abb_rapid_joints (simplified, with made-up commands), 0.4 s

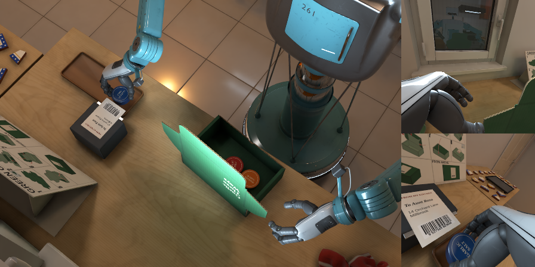R joints 62 53 -70 88 34 -80 113, 564 -404 65, 21 13 -97, 36 -93 -5, 50, tips 15 8 125, 21 73 126, 4 74 125. L joints 60 35 -30 73 73 -63 31, 644 209 241, 2 -71 -71, -100 -3 0, 44, tips 15 -18 124, 21 -77 126, 4 -76 125. Torso joints 364. Base. Camera 992 265 1382, -32 -27 -91, -60 80 -2
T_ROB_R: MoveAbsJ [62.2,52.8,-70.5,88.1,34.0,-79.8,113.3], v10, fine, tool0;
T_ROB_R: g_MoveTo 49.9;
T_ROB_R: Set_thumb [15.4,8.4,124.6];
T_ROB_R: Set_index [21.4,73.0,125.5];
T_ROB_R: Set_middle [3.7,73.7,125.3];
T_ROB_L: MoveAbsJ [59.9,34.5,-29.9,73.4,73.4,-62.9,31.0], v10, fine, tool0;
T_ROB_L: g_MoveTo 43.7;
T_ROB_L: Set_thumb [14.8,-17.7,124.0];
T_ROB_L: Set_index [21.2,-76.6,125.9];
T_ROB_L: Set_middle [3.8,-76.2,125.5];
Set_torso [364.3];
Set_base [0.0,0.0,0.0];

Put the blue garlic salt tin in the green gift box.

T_ROB_R: MoveAbsJ [59.6,54.8,-71.3,103.8,31.7,-82.0,112.6], v200, fine, tool0;
T_ROB_R: g_MoveTo 35.1;
T_ROB_R: Set_thumb [16.3,26.3,123.4];
T_ROB_R: Set_index [20.9,61.7,123.4];
T_ROB_R: Set_middle [3.9,67.5,123.9];
T_ROB_L: MoveAbsJ [60.0,34.4,-29.9,73.2,73.4,-62.8,30.9], v10, fine, tool0;
T_ROB_L: g_MoveTo 44.0;
T_ROB_L: Set_index [21.2,-76.4,125.9];
T_ROB_L: Set_middle [3.8,-76.3,125.4];
Set_base [-0.1,0.0,0.0];
